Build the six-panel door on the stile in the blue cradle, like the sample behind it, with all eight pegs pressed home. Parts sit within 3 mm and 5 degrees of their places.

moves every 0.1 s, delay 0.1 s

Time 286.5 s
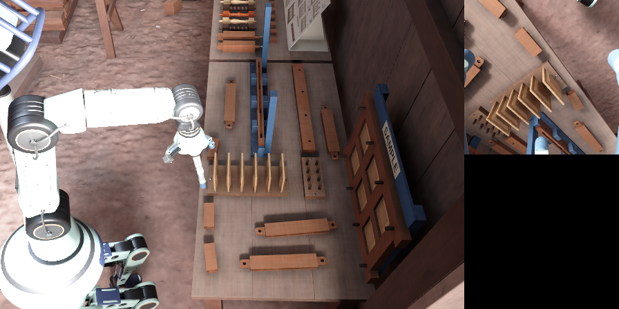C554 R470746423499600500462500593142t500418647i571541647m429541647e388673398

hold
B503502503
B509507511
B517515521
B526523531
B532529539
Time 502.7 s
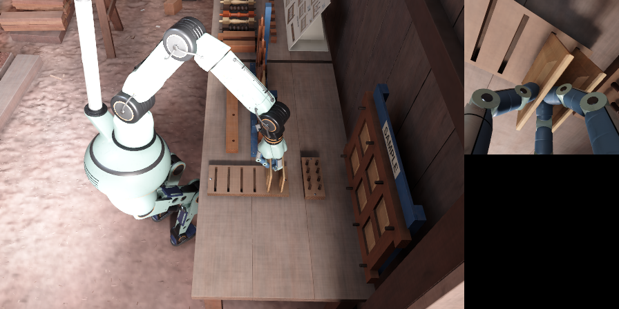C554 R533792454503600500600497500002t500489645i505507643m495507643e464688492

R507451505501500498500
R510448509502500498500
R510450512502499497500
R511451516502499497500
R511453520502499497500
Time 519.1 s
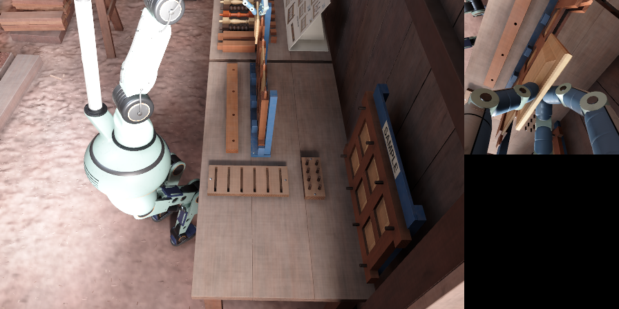C554 R521718570504600501600496499002t500488645i505506643m495506643e447681526

R505516531
R512509517
R514503505
R509500499
hold
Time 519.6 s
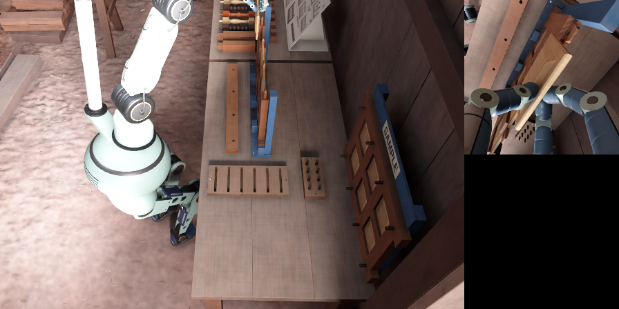C554 R523725584505600500600495499002t500488645i505506643m495506643e452687533

hold
R504500500
R509500500500499499500
R510501500
R508502500
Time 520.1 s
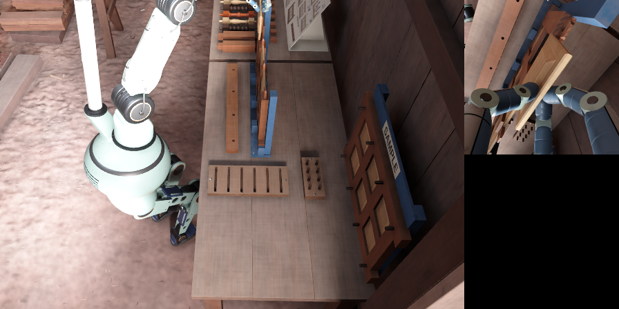C554 R526725584506600501600494500002t500488645i505506643m495506643e454688534

R505502498502500500500
R503502497503500500500
R501502496504500500500
R499504496503500500500
R500505497
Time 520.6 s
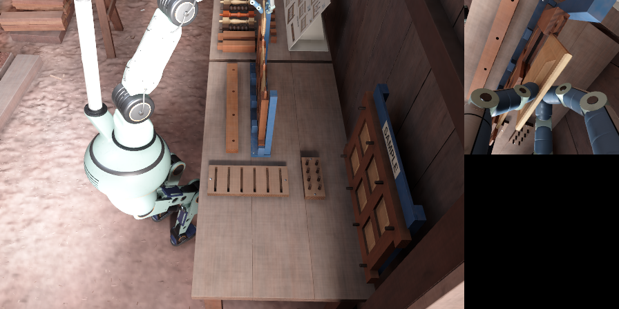C554 R528727583506600504600494500002t500488645i505506643m495506643e455688533

R500505499
R500506503497500500500
R500506506495500500500
R500505505
R500502502499500500500
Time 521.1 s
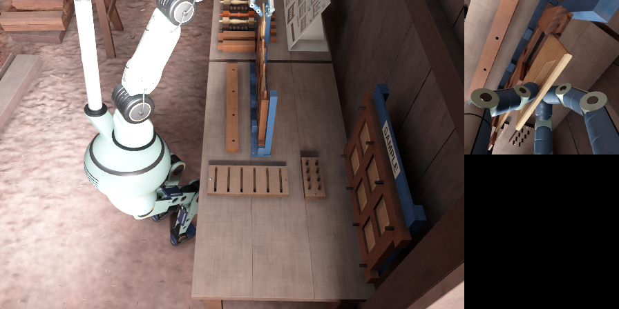C554 R528730583506600502600494500002t500488645i505506643m495506643e455688534

hold
hold
R500509500
R500519500
R499529500
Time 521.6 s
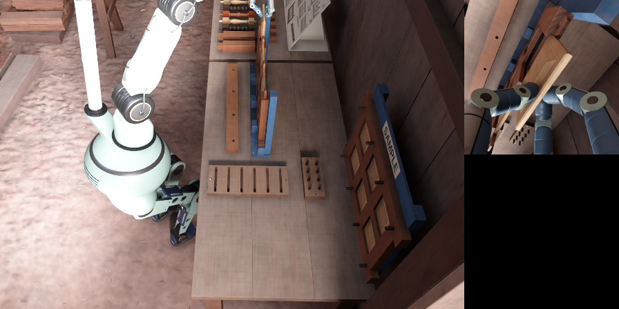C554 R528732584506600501600494500002t500488645i505506643m495506643e455688534

R499534500
R499533500
R500528499
R500520499
R500513500
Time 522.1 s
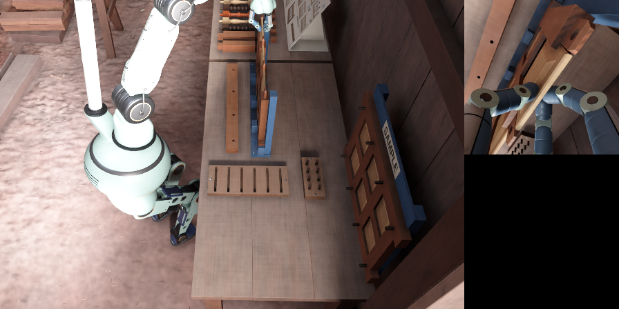C554 R528749583506600501600494500002t500488645i505506643m495506643e453686533

R500506500
R500502500499500500500
hold
hold
Ri473482475m526482475
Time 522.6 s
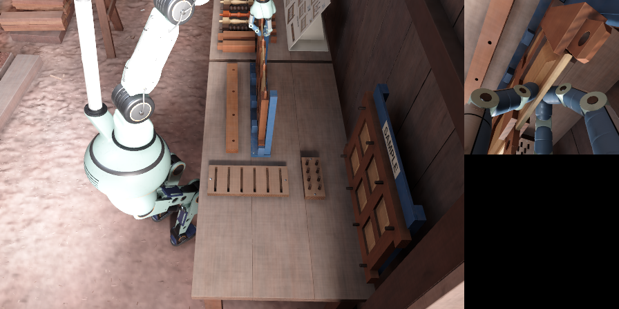C554 R528752583506600500600494500002t500488645i505506643m495506643e453687533

Rt500520488i481486484m519486484
Rt500504497i498496497m502496497
Rt500493501i511503503m489503503
Rt500491501i512504503m488504503
Rt500491501i511504503m488504503
Rt500495501i507503502m493503502
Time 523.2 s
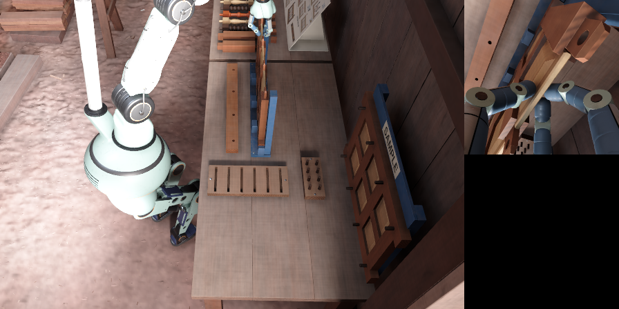C554 R528752583506600500600494500014t500483646i512508645m488507645e453687533

Rt500499500i503501501m497501501
Rt500501500
R500496500
R500492500t500501500
R500489500
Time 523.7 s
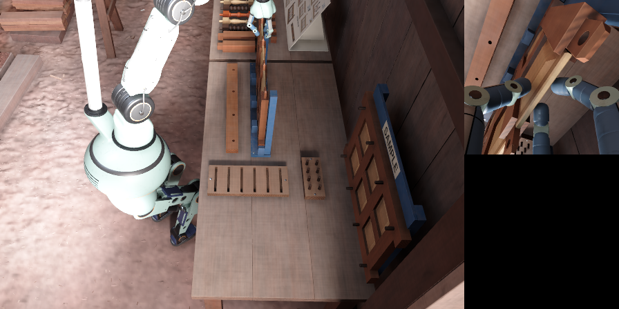C554 R528751583506600500600494500026t500479646i518510647m482510646e453687533

R500488500
R500490500
R500493500
hold
hold
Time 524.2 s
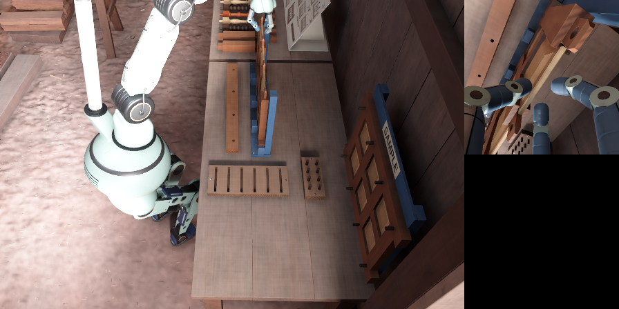C554 R528746583506600500600494500025t500479646i518510647m482510646e453687533

hold
hold
R500493490500500499500t500494500i505503500m495503500
R498486478499500498500t500482500i516509500m485509500
R486486468499499499500t500473500i523514500m477514500
R473492465499498500500
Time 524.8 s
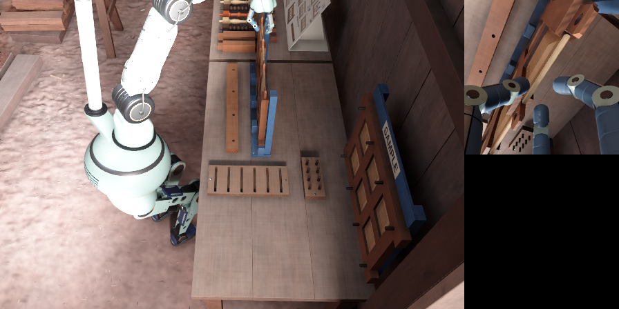C554 R528743579507600500600493500036t500473647i522513647m478512647e451684530

R465509471500498501500t500488500
R463526479500498502500
R470540484500499503500i502501500
R478547486500500503500
R485550486500500503500
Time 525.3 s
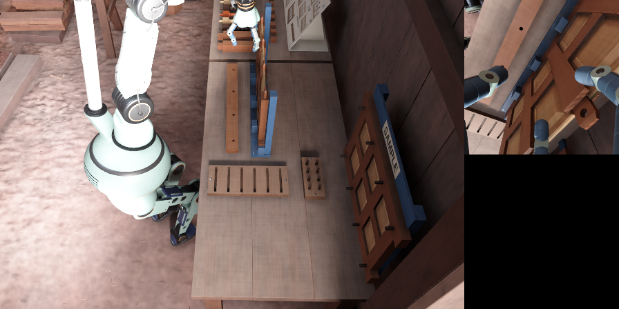C554 R511751565506600500600494503080t500452647i541524647m459524647e434675519

R489551485
R490552483500501502500
R490551482500501502500
R490550481
R491549482500501501500
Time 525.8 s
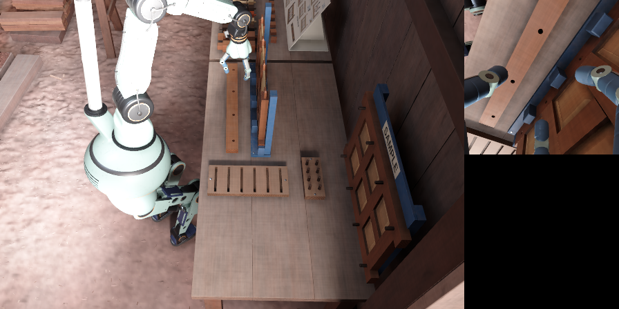C554 R504779556502600500600498502080t500452647i541524647m459524646e435675519

R493545486
R496538491
R497528496
R499519499
R500509501
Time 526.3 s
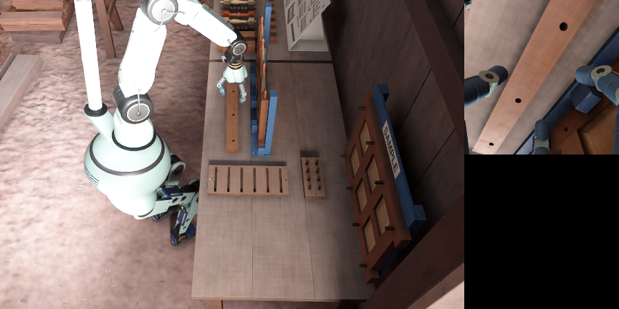C554 R501802549500600500600500501080t500452647i541524647m459524646e443679522

R500503501
hold
hold
R500508500500500501500
R500517500
